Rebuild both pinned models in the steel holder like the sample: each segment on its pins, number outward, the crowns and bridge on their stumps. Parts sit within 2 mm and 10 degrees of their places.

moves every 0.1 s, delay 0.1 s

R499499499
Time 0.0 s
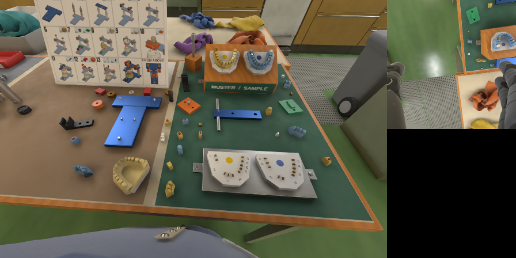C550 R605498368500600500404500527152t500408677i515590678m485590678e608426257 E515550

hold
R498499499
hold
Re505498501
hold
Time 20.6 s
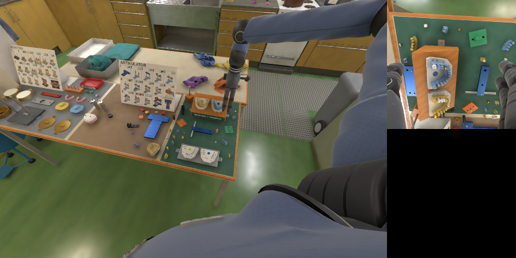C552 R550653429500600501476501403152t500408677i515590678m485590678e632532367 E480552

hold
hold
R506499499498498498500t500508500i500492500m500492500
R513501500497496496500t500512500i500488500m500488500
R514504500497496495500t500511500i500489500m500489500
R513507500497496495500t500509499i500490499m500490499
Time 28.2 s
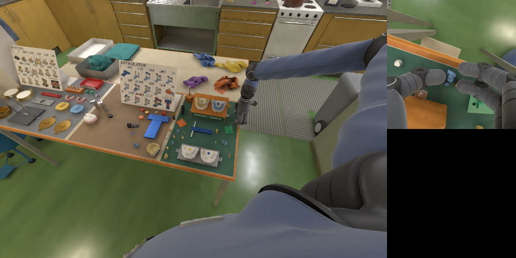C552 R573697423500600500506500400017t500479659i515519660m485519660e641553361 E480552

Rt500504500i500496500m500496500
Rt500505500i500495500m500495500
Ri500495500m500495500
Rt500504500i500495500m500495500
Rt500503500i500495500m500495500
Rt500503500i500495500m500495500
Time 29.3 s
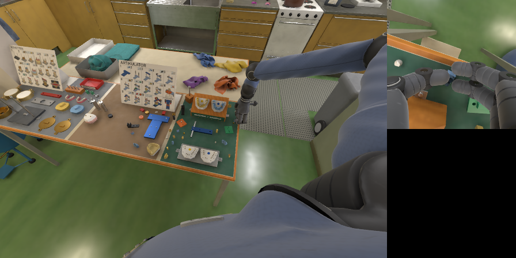C552 R573697423500600500506500400003t500485659i515510659m485512660e641553361 E480552

Ri500499500
hold
R499497498
R497489497500498500500
R493478494500494500500e501490501
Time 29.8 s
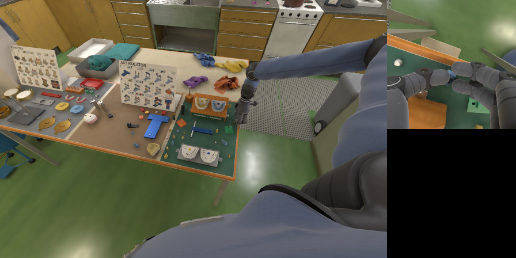C552 R572696423500600500507500400003t500486659i515509660m485512661e641552361 E480552

R482467486500485500500
R470459479500475500500
R461459472500467499500
R455463468500462499500e487482510
R451474466499460500500e480486515
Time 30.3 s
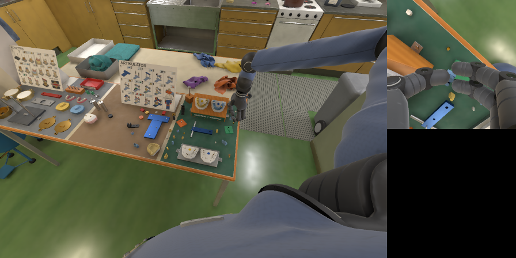C552 R556677412500600501553501415002t500486659i515509660m485512661e640543362 E480552

R449486465499458500500e475489519
R449498464499457500500
R449508464499458500500
R451523465499461500500e462508526
R456533468500464501500e459514525
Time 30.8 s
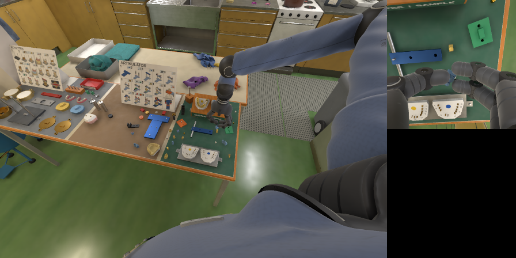C552 R530678393500600500597500478002t500486659i515509660m485512661e622541375 E480552

R466538474500472501500
R476536481500480501500
R487527489500489501500e491526505
R496517495e505526498
R500510498e507520496
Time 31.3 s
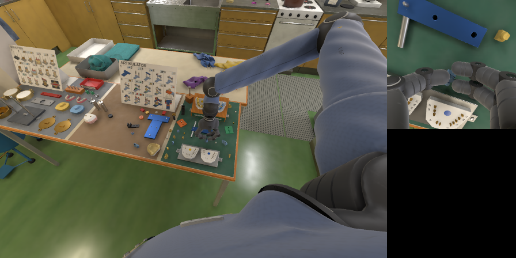C552 R519695385500600500599500511002t500486659i515509660m485512661e610551381 E480552

R500505499e504509498
R499500500e501502499
hold
hold
hold
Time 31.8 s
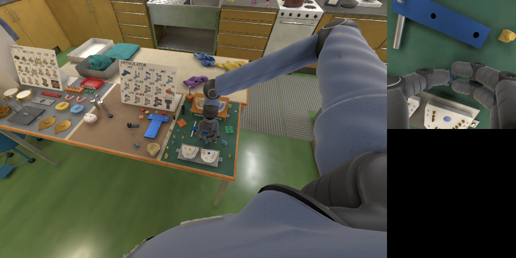C552 R519697385500600500599500510002t500486659i515509660m485512661e611554381 E480552

hold
hold
Rt500501500m500499499
Rt500501500m500499500
Rt500498500i500502500m500502500
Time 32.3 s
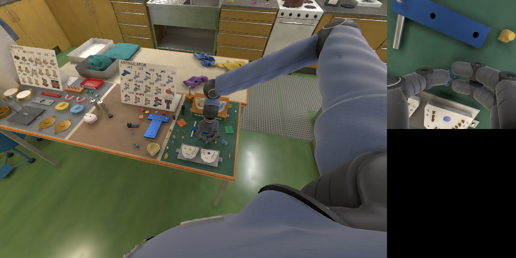C552 R519697385500600500599501510002t500486659i515509660m485512661e611554381 E480552

Rt500497500i500503500m500503500
Rt500495500i500506500m500505500
Rt500497500i500506500
hold
hold
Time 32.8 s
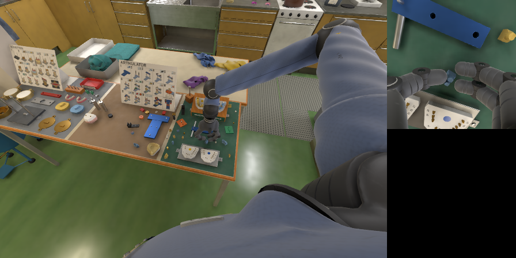C552 R519697385500600500599501510012t500481659i515516660m485517661e611554381 E480552

R499495499
R499488499
R498484499500505500500t500498500i500503501m500502500
R495486500500512500500
R491490502500521500500i500502500m500502499
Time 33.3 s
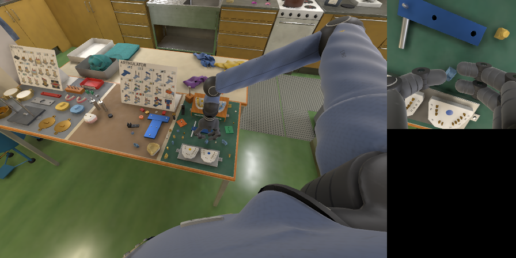C552 R518692385499600500600501502016t500480659i515518660m485518661e612552380 E480552

R488492502500530499500e493501504
R486493502500536499500e489502505
R484494502500539500500e490505504
R484497501499541500500e490507504
R484498501499541500500
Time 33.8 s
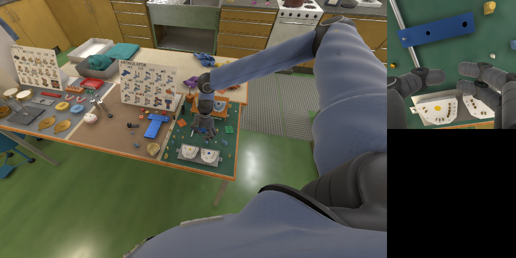C552 R511689387499600500579500439017t500480659i515519660m485519660e606554383 E480552

R483498501500541500500
R483499501500540500500
R482499501500540499500
R482499501500541499500e486509505
R481498500500541500500e485506505
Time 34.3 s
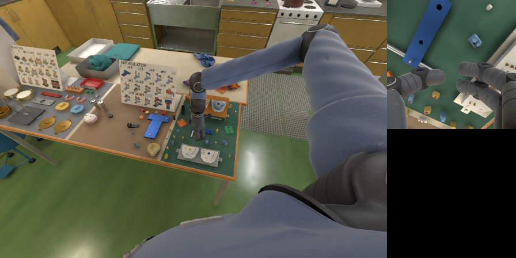C552 R501690388500600500514500401017t500480659i515519660m485519660e599560385 E480552

R482498501500541500500
R481499501500540500500
R481499501500540500500
R480499501499541500500e484508504
R479499502499541500500
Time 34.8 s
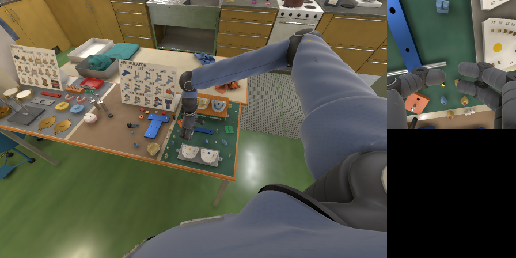C552 R491689389500600500440500420017t500480659i515519660m485519660e591564388 E480552

R480498502500540500500
R482499502500538500500
R485499502500532500500
R488499501500523500500
R492498500500514500500
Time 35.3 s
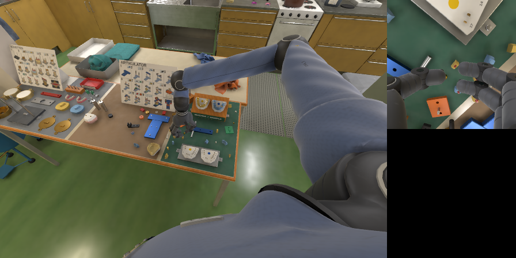C552 R483689391500600500404500471017t500480659i515519660m485519660e584569389 E480552

Re497498501
hold
hold
hold
R501506495
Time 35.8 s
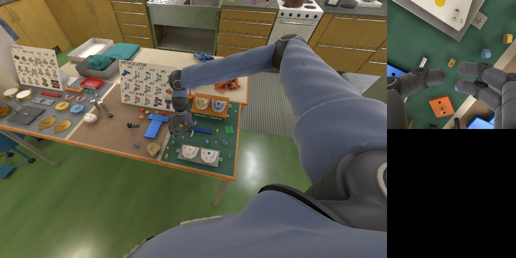C552 R482689391500600500403500476017t500480659i515519660m485519660e583568389 E480552

R501513491
R501516490
R500516492501499500500
R500514494
R500509497
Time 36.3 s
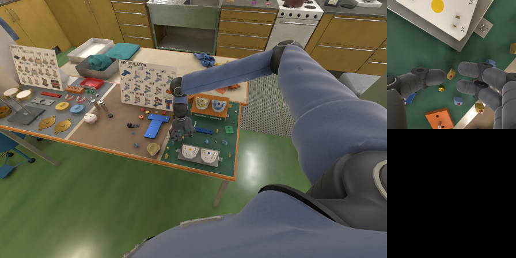C552 R482698387500600500403500475017t500480659i515519660m485519660e583573389 E480552

R500504498
hold
hold
Rt500505500i500496500m500496500
Rt500506500i500495500m500495500
hold
